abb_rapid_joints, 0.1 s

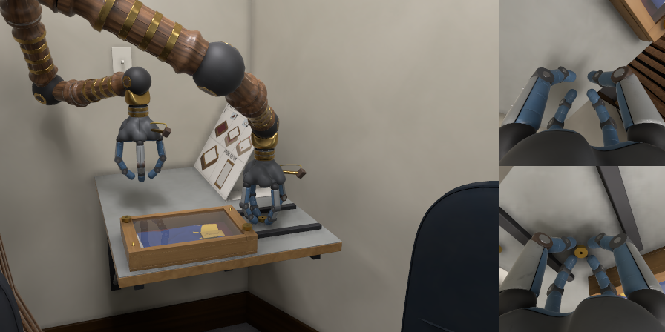R joints 17 63 -106 66 70 -65 -133, 705 -24 19, 0 0 -100, -98 -18 0, 38, tips 0 -29 179, 28 0 179, 0 29 179, -28 0 179. L joints 84 41 -125 132 34 -103 139, 385 181 126, -1 0 -100, -16 -99 0, 38, tips 0 29 179, 29 0 179, 0 -28 179, -28 0 179. Torso joints 504. Base. Camera 154 -1293 587, 35 89 -29, 93 -37 1
T_ROB_R: MoveAbsJ [16.7,62.9,-106.1,65.7,69.7,-65.5,-132.9], vmax, fine, tool0;
T_ROB_R: g_MoveTo 37.8;
T_ROB_R: Set_thumb [0.0,-28.7,178.6];
T_ROB_R: Set_index [28.4,0.3,178.5];
T_ROB_R: Set_middle [0.4,28.7,178.7];
T_ROB_R: Set_ring [-28.3,0.0,178.6];
T_ROB_L: MoveAbsJ [84.0,41.5,-125.0,132.4,34.0,-103.0,138.6], vmax, fine, tool0;
T_ROB_L: g_MoveTo 37.5;
T_ROB_L: Set_thumb [0.0,28.9,178.7];
T_ROB_L: Set_index [28.9,0.0,179.1];
T_ROB_L: Set_middle [-0.4,-28.2,178.9];
T_ROB_L: Set_ring [-28.1,0.3,178.8];
Set_torso [503.7];
Set_base [0.0,0.0,0.0];

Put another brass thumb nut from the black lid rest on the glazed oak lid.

T_ROB_R: g_MoveTo 29.9;
T_ROB_R: Set_thumb [0.0,-24.7,178.6];
T_ROB_R: Set_index [24.4,0.3,178.6];
T_ROB_R: Set_middle [0.4,23.7,178.7];
T_ROB_R: Set_ring [-24.3,0.0,178.6];
T_ROB_L: g_MoveTo 37.7;
T_ROB_L: Set_thumb [0.0,29.0,178.7];
T_ROB_L: Set_index [28.1,-0.1,179.1];
T_ROB_L: Set_middle [-0.4,-28.6,179.1];
T_ROB_L: Set_ring [-28.5,0.2,179.0];
Set_base [0.0,0.1,0.0];
